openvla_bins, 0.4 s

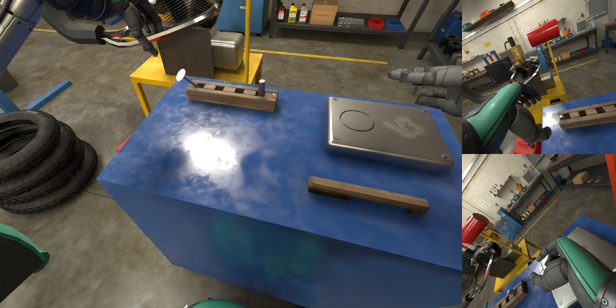R 317 -150 405, -67 -36 65, 74 -33 58, 14, tips 15 26 124, 15 68 126, 7 43 74, -10 40 66, -22 39 60. L -173 -265 495, 33 35 88, 1 93 -37, 60, tips 15 -9 124, 20 -84 125, 4 -84 125, -13 -85 122, -28 -87 109. Camera 415, -3 -65 -76

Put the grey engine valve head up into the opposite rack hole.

128 128 128 128 128 128 38 128 128 128 128 128 128 128 128 128 128 128 128 128 128 128 128 134 152 133 164 117 160 128 128 128 128 128 128 128 128 128 128 128 128 128 128 128
